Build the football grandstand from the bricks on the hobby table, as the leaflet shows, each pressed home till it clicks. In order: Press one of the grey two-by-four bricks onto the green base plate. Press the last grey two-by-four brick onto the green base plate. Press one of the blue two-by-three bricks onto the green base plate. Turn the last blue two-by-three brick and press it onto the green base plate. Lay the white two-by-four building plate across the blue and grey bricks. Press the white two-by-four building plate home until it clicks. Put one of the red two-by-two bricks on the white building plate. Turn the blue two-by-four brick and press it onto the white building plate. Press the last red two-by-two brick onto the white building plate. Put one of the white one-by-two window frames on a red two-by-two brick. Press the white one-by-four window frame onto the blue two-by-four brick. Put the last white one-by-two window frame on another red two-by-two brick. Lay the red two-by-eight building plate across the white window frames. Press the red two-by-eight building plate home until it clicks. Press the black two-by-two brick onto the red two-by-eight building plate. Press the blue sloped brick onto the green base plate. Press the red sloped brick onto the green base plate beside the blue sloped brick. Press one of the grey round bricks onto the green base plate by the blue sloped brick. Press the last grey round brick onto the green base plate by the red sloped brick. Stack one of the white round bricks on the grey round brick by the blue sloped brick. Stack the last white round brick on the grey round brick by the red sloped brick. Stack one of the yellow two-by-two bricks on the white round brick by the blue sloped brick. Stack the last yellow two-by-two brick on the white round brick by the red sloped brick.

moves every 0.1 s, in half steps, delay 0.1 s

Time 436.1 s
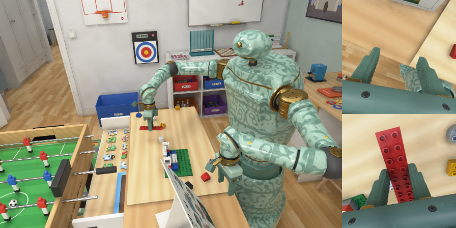C529 R467672521499600501522500598031e496610585 L545671410500600500468500595059e613619382

R544470396500578498500
R544490394498580500500
R544498394498578502500e503522408
R544498394498578500500e509524404
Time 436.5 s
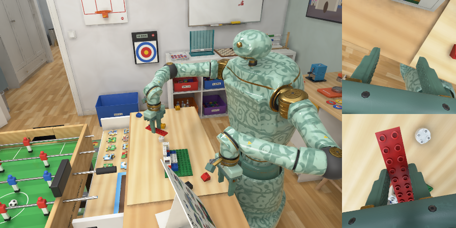C529 R476667501500600501568499574031e495610570 L545671410500600500468500595059e613619382

R542500398498576500500e515518403
R537500410500568502500e520514412
R533500425500556502500
R522502450498538500500
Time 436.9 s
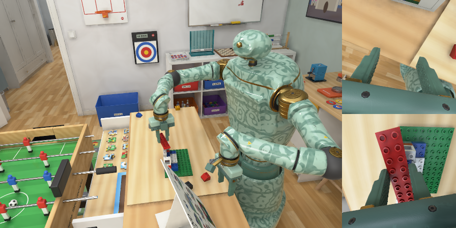C529 R486667477500600501598500521031e500615545 L545671410500600500468500595059e613619382

R511506475498520500500
R503514492
R500518498
R500512500
